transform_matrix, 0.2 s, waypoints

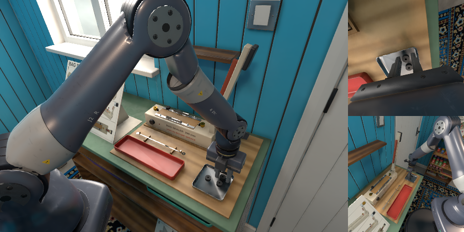R 258 -440 29, 0 0 -100, -55 -84 0, 28. Base. Camera -168 -311 600, 81 4 -59, 1 -100 -6
matrix: 0.837 -0.548 -0.002 0.258 -0.548 -0.837 0.003 -0.440 -0.003 -0.001 -1.000 0.029; gripper: 0.028
base: 0.000 0.000 0.000

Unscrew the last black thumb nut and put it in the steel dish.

matrix: 0.832 -0.555 -0.002 0.259 -0.555 -0.832 0.003 -0.440 -0.003 -0.001 -1.000 0.043
